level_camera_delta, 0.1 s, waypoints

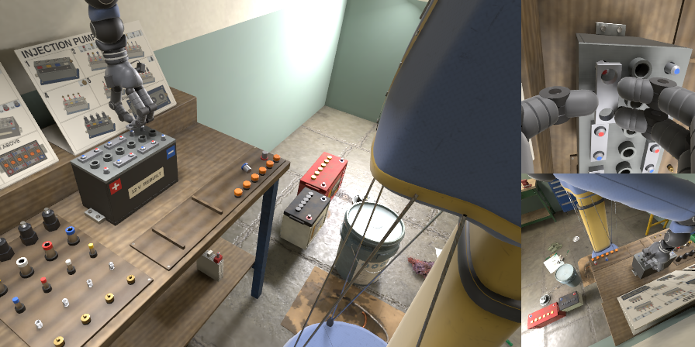R -312 555 920, 18 98 -11, 83 -21 -51, 15, tips 0 -20 158, 15 17 160, -15 17 160. Base. Camera 1565, 5 61 79, 100 -9 0

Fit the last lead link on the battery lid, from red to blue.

R498514500500500500485t500505498i500496498m500496498 B500500500
